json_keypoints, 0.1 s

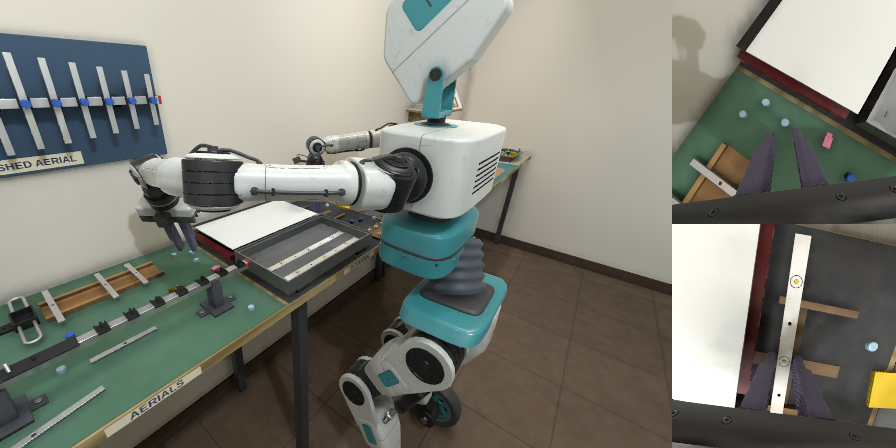R 539 -90 823, 0 0 -100, 3 -100 0, 26. L 558 416 871, 24 -29 -93, -77 -64 0, 26. Base. Camera -232 754 1306, 56 -71 -42, -78 -63 3
{"right": {"points": [539.5, -90.1, 943.4, 538.7, -67.5, 823.4, 540.2, -113.1, 823.4]}, "left": {"points": [528.7, 450.4, 982.5, 540.2, 401.5, 871.2, 575.4, 430.5, 871.4]}, "base": [0.0, 0.0, 0.000]}

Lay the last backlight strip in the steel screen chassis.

{"right": {"points": [539.3, -90.1, 943.5, 539.0, -80.3, 823.4, 539.7, -100.3, 823.5]}, "left": {"points": [528.5, 450.1, 982.7, 540.1, 401.2, 871.4, 575.2, 430.3, 871.6]}}
